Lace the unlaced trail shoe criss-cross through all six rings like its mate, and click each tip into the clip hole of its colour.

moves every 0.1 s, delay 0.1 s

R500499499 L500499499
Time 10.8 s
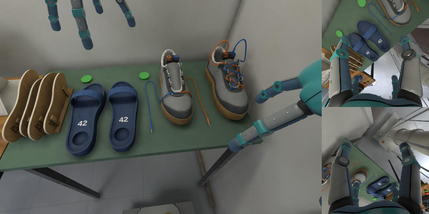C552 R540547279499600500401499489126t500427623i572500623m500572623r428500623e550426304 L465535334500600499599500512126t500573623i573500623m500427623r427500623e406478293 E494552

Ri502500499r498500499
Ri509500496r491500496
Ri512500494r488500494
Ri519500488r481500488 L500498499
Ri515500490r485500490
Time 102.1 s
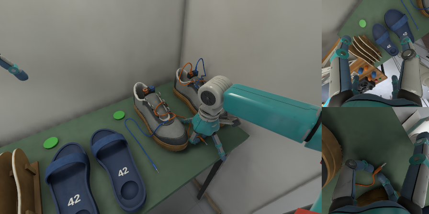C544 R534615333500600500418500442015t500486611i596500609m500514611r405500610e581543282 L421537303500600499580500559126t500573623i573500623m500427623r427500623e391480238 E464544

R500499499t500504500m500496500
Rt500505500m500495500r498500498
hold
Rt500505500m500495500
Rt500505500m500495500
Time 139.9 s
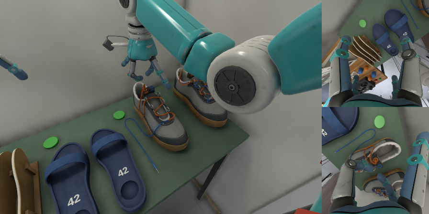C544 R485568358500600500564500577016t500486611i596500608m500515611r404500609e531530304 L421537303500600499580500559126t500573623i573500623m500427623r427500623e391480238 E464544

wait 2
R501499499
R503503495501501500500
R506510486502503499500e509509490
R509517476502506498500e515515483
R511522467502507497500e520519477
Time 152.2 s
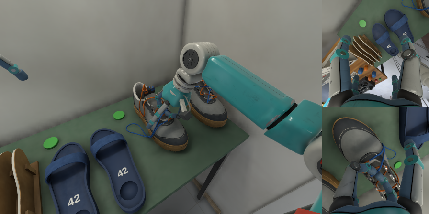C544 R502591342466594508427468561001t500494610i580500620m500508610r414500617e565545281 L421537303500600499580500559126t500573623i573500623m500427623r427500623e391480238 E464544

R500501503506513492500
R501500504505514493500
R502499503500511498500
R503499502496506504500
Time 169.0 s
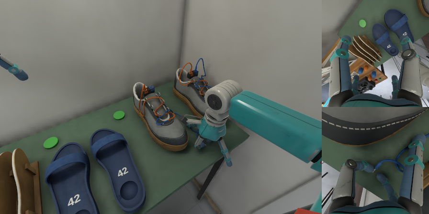C544 R537615328500600500582500557015t500486611i592500612m500514611r404500609e578545271 L421537303500600499580500559126t500573623i573500623m500427623r427500623e391480238 E464544

hold
Ri503500497
hold
Ri504500496
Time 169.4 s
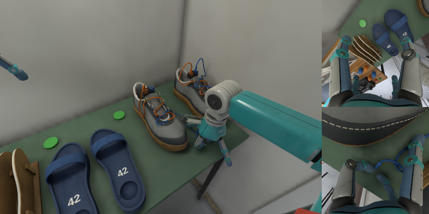C544 R537615328500600500582500557015t500486611i592500612m500514611r404500609e578545271 L421537303500600499580500559126t500573623i573500623m500427623r427500623e391480238 E464544

R500497499i505500495
R500488499i505500494
R500477499i503500497
R501465499
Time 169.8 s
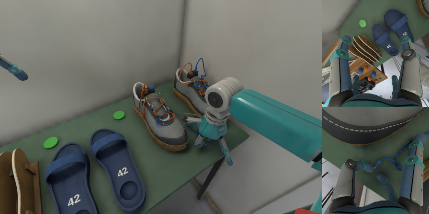C544 R537612328500600500582500557015t500486611i593500611m500514611r404500609e579545271 L421537303500600499580500559126t500573623i573500623m500427623r427500623e391480238 E464544

R501458499i502500498
R501454500i502500498
R501456500i502500498
R500471500i502500498
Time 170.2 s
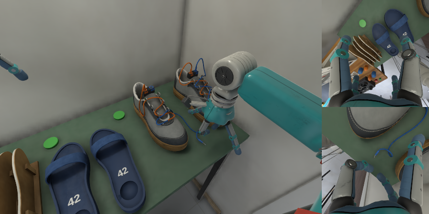C544 R537594328500600500582500557015t500486611i592500613m500514611r404500609e581545270 L421537303500600499580500559126t500573623i573500623m500427623r427500623e391480238 E464544

R500489499
hold
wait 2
R500500500500499500500
R500499500500497500500
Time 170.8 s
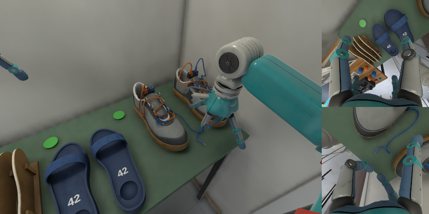C544 R537589328500600500582500557015t500486611i590500614m500514611r404500609e581545271 L421537303500600499580500559126t500573623i573500623m500427623r427500623e391480238 E464544

R500499500500494500500
R500499500500490500500
R500499500500487500500e501500501
R500498500501484500500e499500500
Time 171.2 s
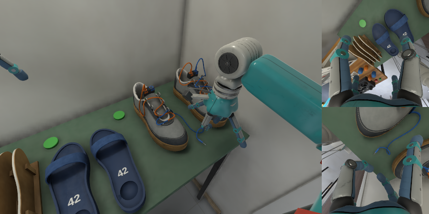C544 R537589329500600500577500564015t500486611i590500614m500514611r404500609e582544273 L421537303500600499580500559126t500573623i573500623m500427623r427500623e391480238 E464544

R499498500501481500500e500500501
R500499500500478500500e502499503
R500499501500476500500e502499503
R499499501500474500500e501499503
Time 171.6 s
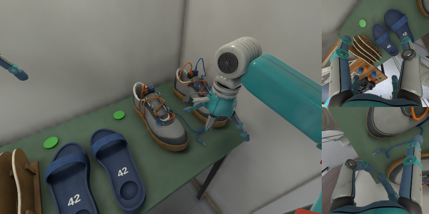C544 R537589329500600500556500583015t500486611i590500614m500514611r404500609e582544273 L421537303500600499580500559126t500573623i573500623m500427623r427500623e391480238 E464544

R499499501500471500500e501500503
R499499500500469500500e502500503
R499499501501466500500e503499504
R499498501501465500500e503499504
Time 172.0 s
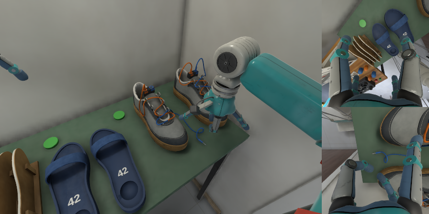C544 R536589329500600500517500599015t500486611i590500614m500514611r404500609e583544274 L421537303500600499580500559126t500573623i573500623m500427623r427500623e391480238 E464544

R499498501500464500500e502499504
R499499501500463500500e502499504
R499499501500462500500e503498504
R500499501500462500500e503499504
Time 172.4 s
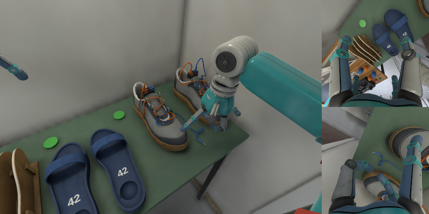C544 R536589330500600500464500593015t500486611i590500614m500514611r404500609e584544276 L421537303500600499580500559126t500573623i573500623m500427623r427500623e391480238 E464544

R500499501500462500500e503499504
R499499500500463500500e503499504
R499499500501463500500e503498504
R500499501501465500500e502499503
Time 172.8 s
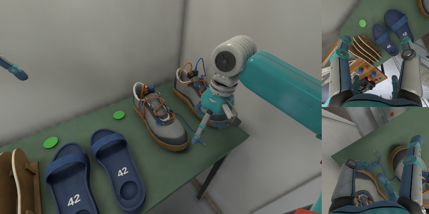C544 R535589331500600500419500559015t500486611i590500614m500514611r404500609e585543278 L421537303500600499580500559126t500573623i573500623m500427623r427500623e391480238 E464544

R500499501500465500500e502499503
R500499501500467500500e502499504
R500499501500469500500e502499504
R500498500500470500500e502499503
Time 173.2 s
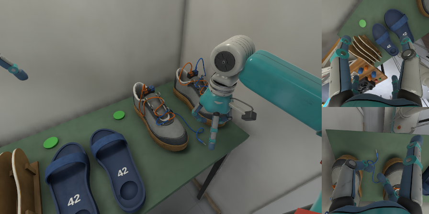C544 R535589331500600500401500511015t500486611i590500614m500514611r404500609e586542280 L421537303500600499580500559126t500573623i573500623m500427623r427500623e391480238 E464544

R500498500501473500500e502498503
R500499500501475500500e502499503
R500499500500478500500e501499502
R500499500500481500500e500499502
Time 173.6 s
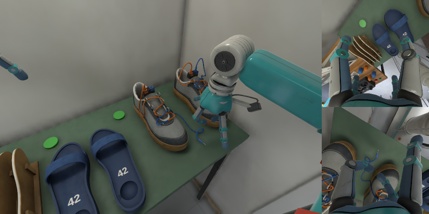C544 R535589332500600500405500470015t500486611i590500614m500514611r404500609e587542281 L421537303500600499580500559126t500573623i573500623m500427623r427500623e391480238 E464544

R500499500500485500500
R500499500500488500500e500500502
R500498500500490500500
R500499499500494500500
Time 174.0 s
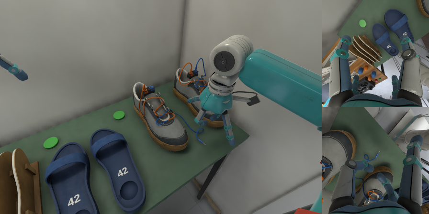C544 R535589332500600500415500448015t500486611i590500614m500514611r404500609e587541282 L421537303500600499580500559126t500573623i573500623m500427623r427500623e391480238 E464544

R501499499500497500500
hold
hold
hold
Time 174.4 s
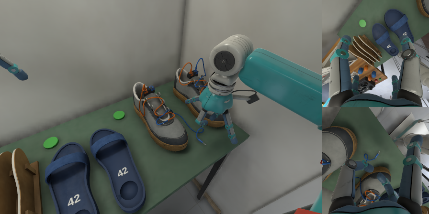C544 R535589332500600500418500443015t500486611i590500614m500514611r404500609e588541283 L421537303500600499580500559126t500573623i573500623m500427623r427500623e391480238 E464544

R500511500e496502496
R500523500
R500528500
R500528500
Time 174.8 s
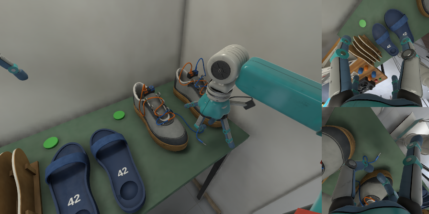C544 R535596332500600500418500443015t500486611i590500614m500514611r404500609e587542282 L421537303500600499580500559126t500573623i573500623m500427623r427500623e391480238 E464544

R500524500
R500517500
R500509500
hold
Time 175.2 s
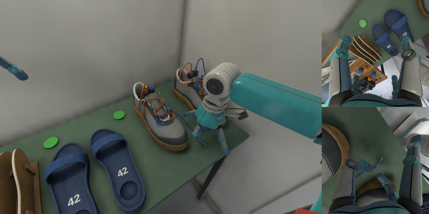C544 R535606332500600500418500443015t500486611i590500614m500514611r404500609e585542281 L421537303500600499580500559126t500573623i573500623m500427623r427500623e391480238 E464544

hold
R501498499
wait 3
R497505499500497500500
R494511499500494500500
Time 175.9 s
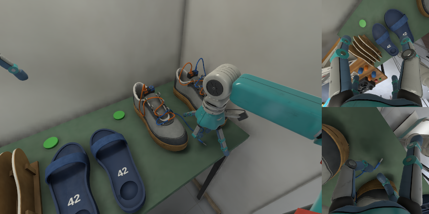C544 R535606332500600500418500443015t500486611i590500614m500514611r404500609e585542281 L421537303500600499580500559126t500573623i573500623m500427623r427500623e391480238 E464544

R493513499500493500500
R494513500500494500500
R496513500
R498511499
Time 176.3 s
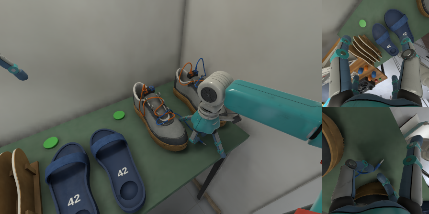C544 R532612332500600500423500436015t500486611i590500614m500514611r404500609e583542283 L421537303500600499580500559126t500573623i573500623m500427623r427500623e391480238 E464544

R499506499
hold
Ri504500496
Rt500504500i506500495m500496500
Rt500505500m500495500
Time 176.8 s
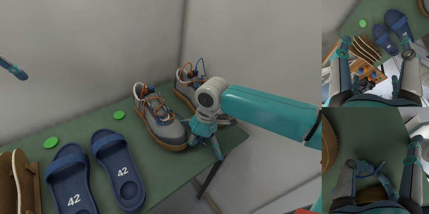C544 R532615332500600500424500435015t500486611i591500613m500514611r404500609e582543284 L421537303500600499580500559126t500573623i573500623m500427623r427500623e391480238 E464544

Rt500505500m500495500
Rt500505500m500495500
Rt500505500m500495500
Rt500503500m500495500
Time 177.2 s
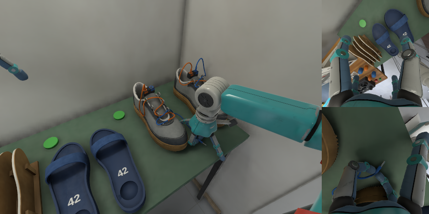C544 R532615332500600500424500435004t500491611i596500609m500509611r404500609e582543283 L421537303500600499580500559126t500573623i573500623m500427623r427500623e391480238 E464544

Rt500502498i499500500m500496497
Rt500505497i497500503m500493495r505500504
R501499500i495500504m500493495
R501495500t500504498i495500504m500495497r505500504
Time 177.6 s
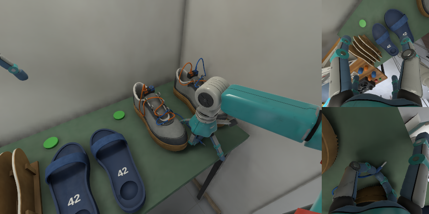C544 R532615332500600500424500435001t500493611i595500609m500507611r405500609e582543283 L421537303500600499580500559126t500573623i573500623m500427623r427500623e391480238 E464544

R500489499t500503498r505500504
R500481500r505500504e503500497
R500473500501499500500e505499497
R499463501503499502500e509498497
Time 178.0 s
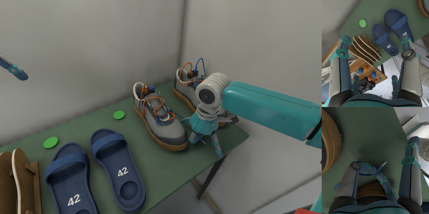C544 R532611332500600500424500435001t500493612i587500616m500508612r411500614e583543283 L421537303500600499580500559126t500573623i573500623m500427623r427500623e391480238 E464544

R498455503506500504500
R496453506508500506500i504500497r500500499
R494456508508500506500
R493461510508500505500r500500499
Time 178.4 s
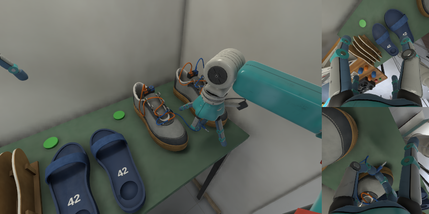C544 R530594334495600508424501435001t500493612i586500617m500508612r414500616e587541282 L421537303500600499580500559126t500573623i573500623m500427623r427500623e391480238 E464544

R493468511507500505500
R496482506e498500501
hold
R500499500
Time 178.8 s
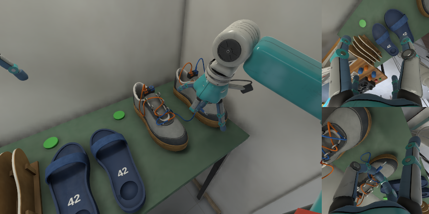C544 R527581338488598517424502435001t500493612i588500616m500508612r414500615e588541283 L421537303500600499580500559126t500573623i573500623m500427623r427500623e391480238 E464544

hold
hold
hold
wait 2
R500499499500502500500
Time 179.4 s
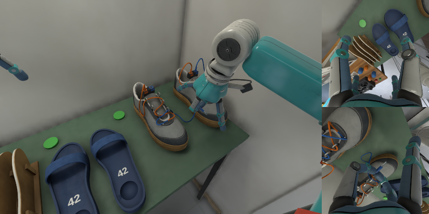C544 R527581338488598517424502435001t500493612i588500615m500508612r414500615e588541283 L421537303500600499580500559126t500573623i573500623m500427623r427500623e391480238 E464544

R498499500500505501500e499500502
R496498502499509502500e498500504
R495498503499513502500e497500506
R494498503499516503500e496500506
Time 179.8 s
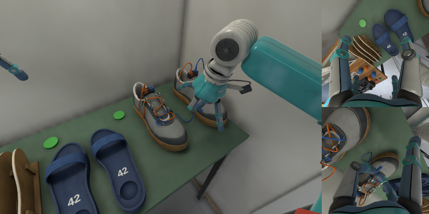C544 R526581339488598517419501441001t500493612i588500615m500508612r414500615e588541284 L421537303500600499580500559126t500573623i573500623m500427623r427500623e391480238 E464544

R493498504498519503500e496500507
R492498505498522504500e495499508
R491498506499525505500e495499508
R490498506500526505500e495499508
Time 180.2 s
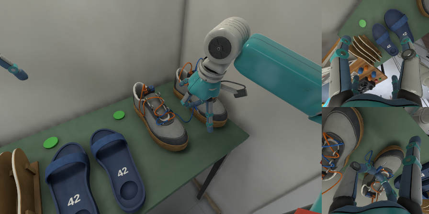C544 R523580341488598518406495466001t500493612i588500615m500508612r414500615e585541287 L421537303500600499580500559126t500573623i573500623m500427623r427500623e391480238 E464544

R489497506500528506500e494499509
R489496507500529506500e494498510
R490496508501530506500e494498510
R490496508502530506500e493498510
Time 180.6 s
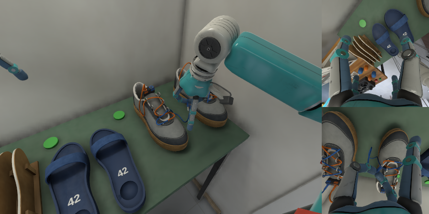C544 R518580344489597523401487506001t500493612i588500615m500508612r414500615e583540291 L421537303500600499580500559126t500573623i573500623m500427623r427500623e391480238 E464544

R490496507502529506500e493498511
R491495507502529505500e492498512
R492495507503528505500e491497512
R492494507504526504500r500500501e490497511
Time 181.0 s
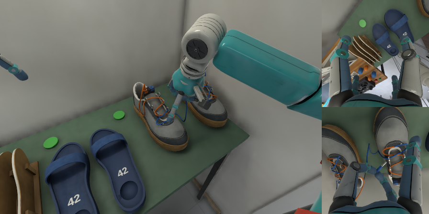C544 R514578347493595530414479547001t500493612i588500615m500508612r414500615e580539296 L421537303500600499580500559126t500573623i573500623m500427623r427500623e391480238 E464544

R492495506503524503500e489497511
R493495505503522503500e489497511
R494495505503519503500e491497511
R495496505503516502500e491497510
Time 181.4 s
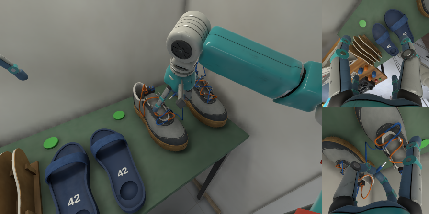C544 R511577351500593536438471573001t500493612i589500615m500508612r413500616e575538301 L421537303500600499580500559126t500573623i573500623m500427623r427500623e391480238 E464544

R496496504502513501500e492497508
R497496502502510501500e494497505
R499497501501506501500e497499503
R500498500
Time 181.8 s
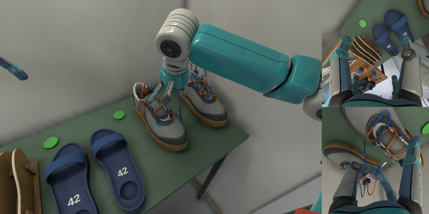C544 R509575353506592539454467583001t500493612i589500615m500508612r414500616e572537304 L421537303500600499580500559126t500573623i573500623m500427623r427500623e391480238 E464544

R500498500500501500500
hold
hold
R501499499
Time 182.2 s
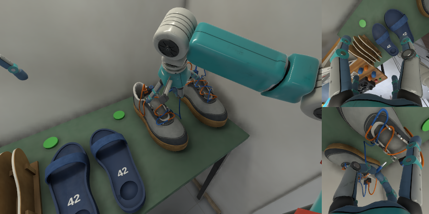C544 R509575353506592539457467584001t500493612i589500615m500508612r414500616e571537304 L421537303500600499580500559126t500573623i573500623m500427623r427500623e391480238 E464544

hold
hold
hold
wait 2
R492503495501502499500
